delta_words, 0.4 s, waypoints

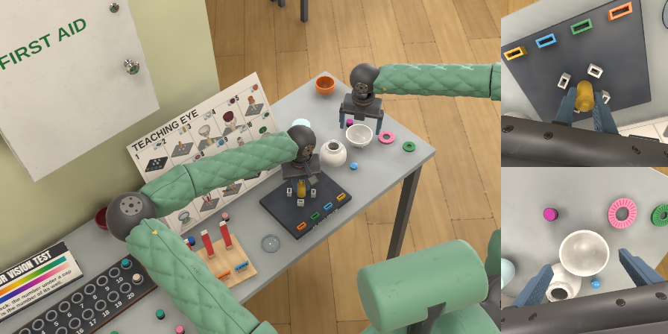R 240 1332 1201, 0 100 0, 95 0 -31, 102. L 42 1358 998, 1 100 0, -99 1 -11, 25. Base. Camera 1418, -6 78 62, 100 8 0

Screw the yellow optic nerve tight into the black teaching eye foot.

R right 0 L right 0 cw 17 close 7 B500500500
